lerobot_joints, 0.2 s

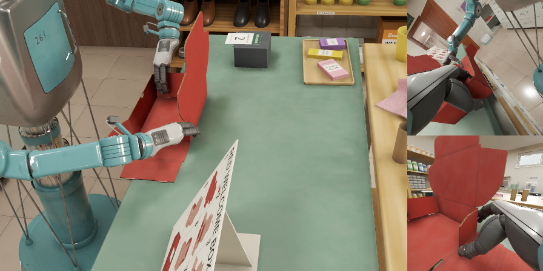R joints 21 33 -26 90 89 -37 -13, 501 -126 890, 1 73 -69, 91 28 31, 77, tips 17 1 124, 21 93 125, 5 93 125. L joints 34 41 -42 107 79 -66 -50, 405 119 891, 7 -12 -99, -3 99 -12, 39, tips 15 -29 124, 21 -84 125, 4 -84 125. Torso joints 348. Base. Camera 836 -1095 1690, -21 76 -62, 98 20 -7
{"right_j1.pos": 20.5, "right_j2.pos": 33.2, "right_j3.pos": -26.5, "right_j4.pos": 90.4, "right_j5.pos": 88.6, "right_j6.pos": -37.2, "right_j7.pos": -13.4, "right_grip.pos": 80, "right_thumb_x.pos": 16.9, "right_thumb_y.pos": 1.2, "right_thumb_z.pos": 124.1, "right_index_x.pos": 21.0, "right_index_y.pos": 92.9, "right_index_z.pos": 125.2, "right_middle_x.pos": 4.5, "right_middle_y.pos": 92.8, "right_middle_z.pos": 125.1, "left_j1.pos": 33.8, "left_j2.pos": 40.5, "left_j3.pos": -42.4, "left_j4.pos": 106.9, "left_j5.pos": 78.5, "left_j6.pos": -65.8, "left_j7.pos": -50.1, "left_grip.pos": 41, "left_thumb_x.pos": 15.2, "left_thumb_y.pos": -29.5, "left_thumb_z.pos": 124.2, "left_index_x.pos": 21.4, "left_index_y.pos": -83.5, "left_index_z.pos": 125.1, "left_middle_x.pos": 3.8, "left_middle_y.pos": -83.9, "left_middle_z.pos": 125.3, "t1.pos": 348.4, "forward.pos": 0.0, "left.pos": 0.0, "turn_left.pos": 0.0}

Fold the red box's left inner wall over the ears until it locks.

{"right_j1.pos": 19.9, "right_j2.pos": 32.0, "right_j3.pos": -26.2, "right_j4.pos": 88.7, "right_j5.pos": 90.0, "right_j6.pos": -36.9, "right_j7.pos": -17.9, "right_grip.pos": 80, "right_thumb_x.pos": -1.9, "right_thumb_y.pos": 0.4, "right_thumb_z.pos": 122.3, "right_index_x.pos": 21.8, "right_index_y.pos": 91.2, "right_index_z.pos": 125.3, "right_middle_x.pos": 4.4, "right_middle_y.pos": 93.0, "right_middle_z.pos": 125.1, "left_j1.pos": 32.6, "left_j2.pos": 41.2, "left_j3.pos": -40.7, "left_j4.pos": 105.5, "left_j5.pos": 82.2, "left_j6.pos": -64.7, "left_j7.pos": -53.6, "left_grip.pos": 38, "left_thumb_x.pos": 15.2, "left_thumb_y.pos": -30.9, "left_thumb_z.pos": 124.2, "left_index_x.pos": 21.4, "left_index_y.pos": -82.5, "left_index_z.pos": 125.1, "left_middle_x.pos": 3.8, "left_middle_y.pos": -82.5, "left_middle_z.pos": 124.9, "t1.pos": 347.8, "forward.pos": -0.1, "left.pos": 0.0, "turn_left.pos": 0.0}
